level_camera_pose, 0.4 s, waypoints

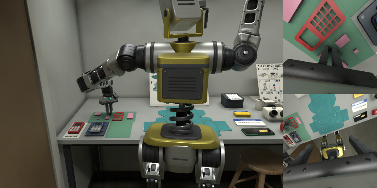R 257 34 1181, 0 100 0, 99 0 -17, 110. L -225 568 1358, 0 100 0, -86 0 -51, 12. Base. Camera 589, -1 31 95, 100 3 0
R564509545500600500599500483110 L444642590500600500414500449012 B500500500

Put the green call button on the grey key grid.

L442634584501600494441496419009
